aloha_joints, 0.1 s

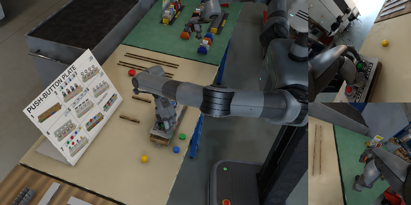R joints 116 121 -110 123 -113 83 -101, 441 -431 152, 1 -1 -100, 57 -82 1, 29, tips 17 15 108, 27 77 109, 6 44 75, -13 40 66. L joints 101 44 -108 72 -71 107 -12, 531 167 70, -1 2 -100, 62 -79 -2, 25, tips 17 -17 107, 27 -75 109, 6 -44 74, -13 -40 66. Torso joints 616. Base. Camera 455 949 991, 10 -70 -71, -99 -15 0
[1.770, 0.767, -1.886, 1.263, -1.239, 1.863, -0.208, 0.26, 0.017, -0.017, 0.107, 0.027, -0.075, 0.109, 0.006, -0.044, 0.074, -0.013, -0.040, 0.066, 2.023, 2.114, -1.917, 2.150, -1.968, 1.450, -1.769, 0.30, 0.017, 0.015, 0.108, 0.027, 0.077, 0.109, 0.006, 0.044, 0.075, -0.013, 0.040, 0.066, 0.616, 0.000, 0.000, 0.000]

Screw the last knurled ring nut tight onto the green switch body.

[1.685, 0.764, -1.854, 1.109, -1.031, 1.902, 0.140, 0.26, 0.017, -0.017, 0.108, 0.027, -0.075, 0.109, 0.006, -0.044, 0.075, -0.013, -0.040, 0.067, 2.023, 2.115, -1.917, 2.150, -1.967, 1.451, -1.769, 0.29, 0.016, 0.016, 0.107, 0.026, 0.078, 0.109, 0.006, 0.043, 0.075, -0.013, 0.040, 0.066, 0.616, 0.000, 0.000, 0.000]
